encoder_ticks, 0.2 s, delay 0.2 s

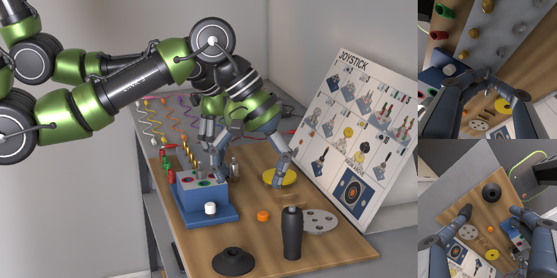R joints 4 4 110 -15 -81 -156, 519 -279 181, -7 3 -100, -86 50 7, 76, tips 0 -47 146, 12 46 147, -12 46 147. L joints -18 9 85 -23 -67 -128, 557 86 75, -4 -13 -99, 88 46 -9, 0, tips 0 6 145, 12 -10 147, -12 -5 145. Torso joints 776. Base. Camera 272 -1111 601, 20 91 -37, 97 -23 -6
2098,2091,3299,1877,1126,270,76,0,-47,146,12,46,147,-12,46,147,1841,2154,3017,1791,1284,589,0,0,6,145,12,-10,147,-12,-5,145,776,0,0,2048

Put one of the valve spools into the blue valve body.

2099,2091,3299,1877,1126,270,77,0,-48,145,12,47,147,-12,46,147,1795,2174,3077,1789,1191,595,0,0,1,143,12,-3,144,-12,-3,145,776,0,0,2048
